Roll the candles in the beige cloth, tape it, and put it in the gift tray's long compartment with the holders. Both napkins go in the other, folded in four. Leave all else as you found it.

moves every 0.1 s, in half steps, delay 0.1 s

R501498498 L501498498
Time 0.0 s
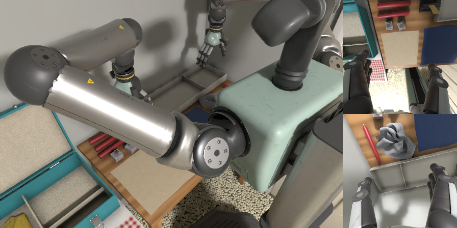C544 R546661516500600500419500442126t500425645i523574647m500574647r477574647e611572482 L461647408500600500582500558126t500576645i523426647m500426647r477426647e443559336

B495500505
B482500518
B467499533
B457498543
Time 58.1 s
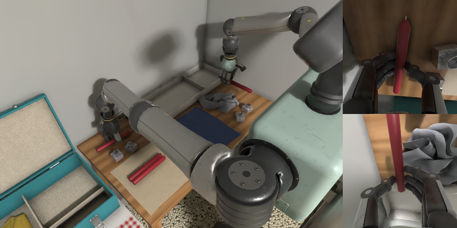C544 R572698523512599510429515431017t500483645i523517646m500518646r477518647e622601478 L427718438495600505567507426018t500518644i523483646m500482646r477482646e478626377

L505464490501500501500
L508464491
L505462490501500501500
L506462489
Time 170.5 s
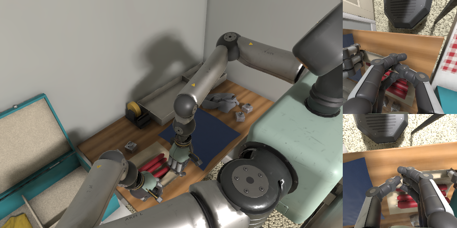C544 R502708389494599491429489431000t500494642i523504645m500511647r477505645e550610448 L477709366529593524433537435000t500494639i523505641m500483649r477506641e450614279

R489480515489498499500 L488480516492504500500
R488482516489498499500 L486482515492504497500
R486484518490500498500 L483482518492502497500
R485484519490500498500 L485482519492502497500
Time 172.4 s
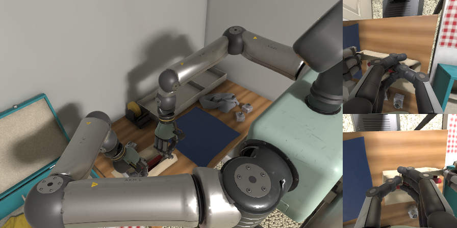C544 R490699401500596471430480432000t500494642i523504645m500511647r477505645e555607454 L465699378536593506431531434000t500494639i523505641m500483649r477506641e445606303

R494498508496498498500 L494498508497500497500
R488498516496498496500 L488496516496502496500
R483496520496498496500 L483496520495502497500
R480496523496500496500 L480496523493502495500
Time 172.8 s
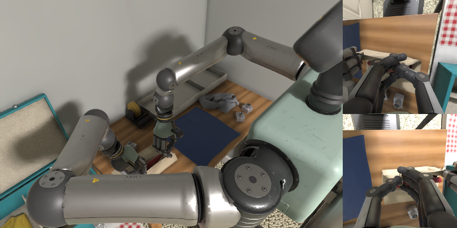C544 R489699403502595469430479432000t500494642i523504645m500511647r477505645e554607453 L463699380538592505432531434000t500494639i523505641m500483649r477506641e444606307

R480496523495500494500 L480498523495502494500
R482498522495498494500 L482498522496502496500
R485500519495498497500 L485500519495502497500
R486502518496498498500 L486502518495502497500e506492548
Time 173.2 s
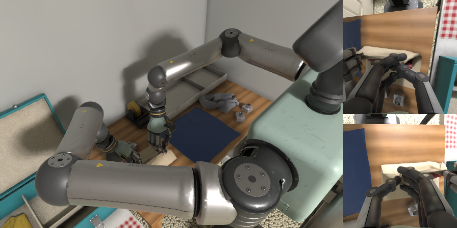C544 R484698408506594465430480432000t500494642i523504645m500511647r477505645e550607448 L458699385542591500432531434000t500494639i523505641m500483649r477506641e445605316

R488506519496500496500 L488504516496502496500e507490547
R488508516496500496500 L488506516496502496500e507494547
R488510513497498497500 L486510515497502497500e511498549
R489514512497498497500 L488514514496502498500
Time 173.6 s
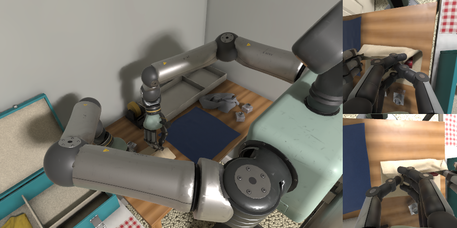C544 R481699411509592462429479432000t500494642i523504645m500511647r477505645e546608444 L455700388544590497432531434000t500494639i523505641m500483649r477506641e446604326

R491512514497500497500 L491512514496502498500
R492512512497500497500 L492510512497502497500
R494512511497498497500 L494512511497502497500
R494514511 L492514509
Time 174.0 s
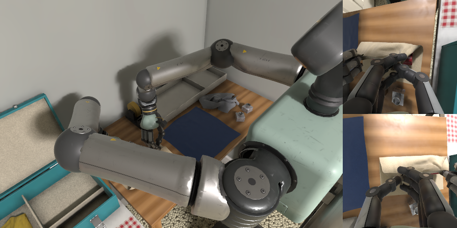C544 R477703415512591460429479432000t500494642i523504645m500511647r477505645e541611437 L452703392547588493432531434000t500494639i523505641m500483649r477506641e448605334

R494516511499500499500 L492516509499500499500
R495516510497500497500 L492516509497500497500
R495514507 L495514510
R498510504 L498510507
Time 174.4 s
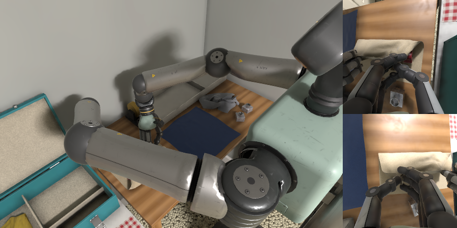C544 R475707417514590458429480432000t500494642i523504645m500511647r477505645e537615429 L449707394549587491432531434000t500494639i523505641m500483649r477506641e450608341

R503504503499500501500e498506491 L500508503499500501500
R503502500e499502496
R506500500
hold
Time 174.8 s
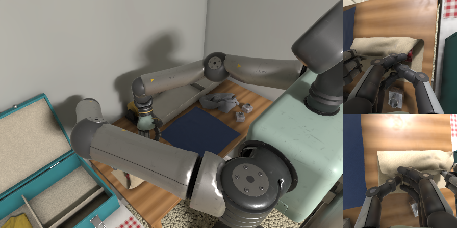C544 R474708418514589457430479432000t500494642i523504645m500511647r477505645e536616427 L449709395549587491432531434000t500494639i523505641m500483649r477506641e452609345

hold
hold
hold
R507498499
R509498498
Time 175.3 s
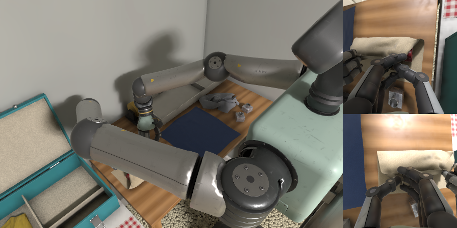C544 R474708418514589458430479432000t500494642i523504645m500511647r477505645e536616427 L448709395548587491432531434000t500494639i523505641m500483649r477506641e452609345

hold
hold
hold
hold
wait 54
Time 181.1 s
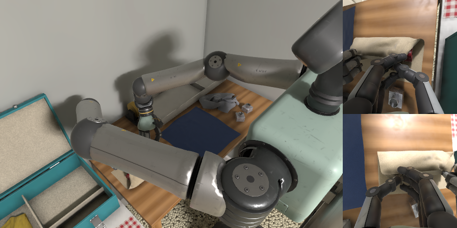C544 R474708418514589458430479432000t500494642i523504645m500511647r477505645e536616427 L449709395548587491432531434000t500494639i523505641m500483649r477506641e452609345

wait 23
R506500500 L501502499
R506504500 L501506499
R504510502501500501500 L501510499500500503500
R504514502503500503500 L500512500500500506500
R505516503 L500514500
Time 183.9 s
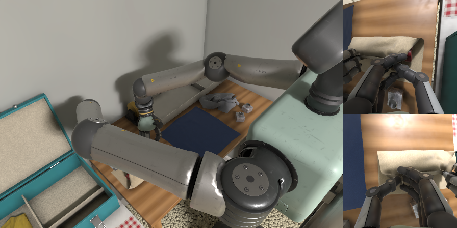C544 R474710418514590458430479432000t500495642i523504645m500511647r477505645e536617427 L448711395548587491432530434000t500494639i523505641m500483649r477506641e452610345

R505516503503500503500 L500516500501498504500
R505518503504500502500i500500501 L500516500
R505520503 L499516499500500503500
R504520502503500500500
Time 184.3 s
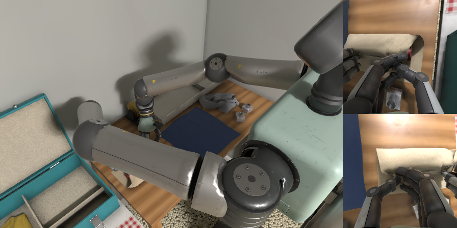C544 R474711419513590459430479432000t500495642i523504643m500511647r477505645e536618427 L448712395546589491432529433000t500494639i523507639m500483649r477506641e452611345

L500514497
hold
hold
hold
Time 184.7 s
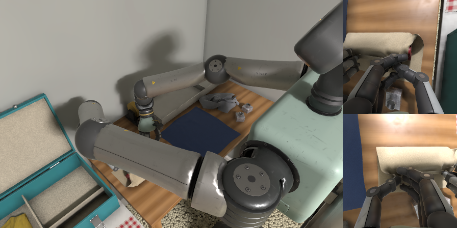C544 R474712419513590458429479432000t500495642i523503642m500511647r477505645e536619426 L447713396545589491431528433000t500494639i523507638m500483649r477506641e452612347

hold
hold
Lt500488492i500498503m500525490
Rt500500499i500505503m500496498r500503500 Lt500497497i500492505m500518493r500494502
Rt500491502i500511504m500503499r500509501 Lt500514503i500486506m500506496r500483505
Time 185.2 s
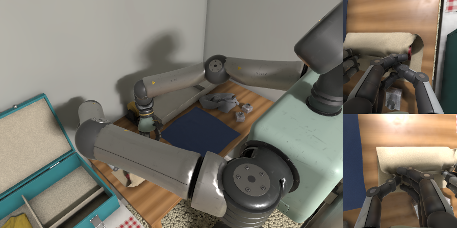C544 R474712419513590458429479432000t500495642i523503642m500511647r477505645e536619426 L447713396545589491431528433000t500494639i523507638m500483650r477506641e452612347

Rt500485503i500515505m500507500r500513502 Lt500524506i500479508m500498497r500482505
Rt500485503i500517506m500508500 L503510497501500501500t500528506i500478508m500496497r500481504
Rt500490502i500514504m500506500r500507501 Lt500524504i500478507m500494499r500486502
R504496499i500506501m500503500 Lt500512502i500480504m500496500
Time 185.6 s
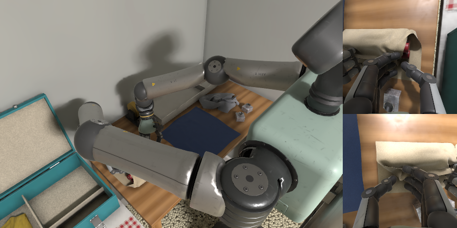C544 R474714419513590459430480432015t500484644i523514646m500516647r477516646e536620427 L447715395545589490431528433010t500511644i523492644m500483647r477489646e452612346

Rt500498500i500501500m500501500 Lt500504500i500484502m500499500
Li500488501
Lt500499500
L501500499i500498500
